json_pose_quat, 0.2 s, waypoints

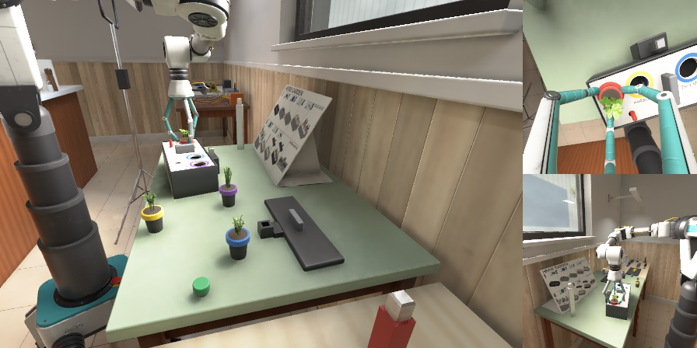R 416 -44 94, -1 -2 -100, -88 -47 2, 46, tips 0 -28 199, 27 16 199, -24 15 199. Base. Camera 109 -931 362, 54 74 -41, 81 -59 1
{"arm": {"position": [0.416, -0.044, 0.094], "rotation": [0.010, 0.859, -0.512, -0.001], "gripper": 0.046, "thumb": [0.000, -0.028, 0.199], "index": [0.027, 0.016, 0.199], "middle": [-0.024, 0.015, 0.199]}, "base": [0.000, 0.000, 0.000]}

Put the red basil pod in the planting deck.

{"arm": {"position": [0.416, -0.045, 0.097], "gripper": 0.051, "thumb": [0.000, -0.031, 0.199], "index": [0.029, 0.016, 0.199], "middle": [-0.028, 0.016, 0.199]}}
